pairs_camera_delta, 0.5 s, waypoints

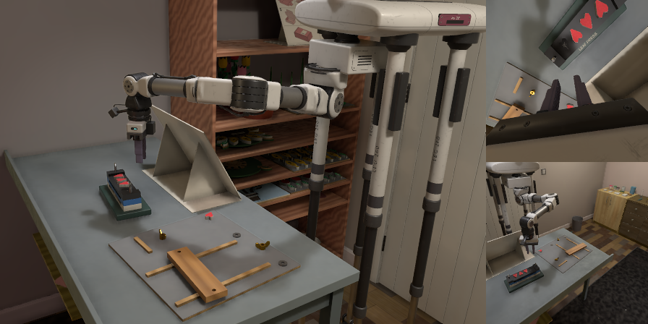R -313 -15 1416, -3 94 35, 6 -35 94, 26. Base. Camera 677, 3 -94 -35

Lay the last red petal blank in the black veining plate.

position x=+108 y=-3 z=-64 rotation rx=-1.3 ry=+32.3 rz=+11.9 grip=+8 | base forward=+0 left=+0 turn_left=+0.0
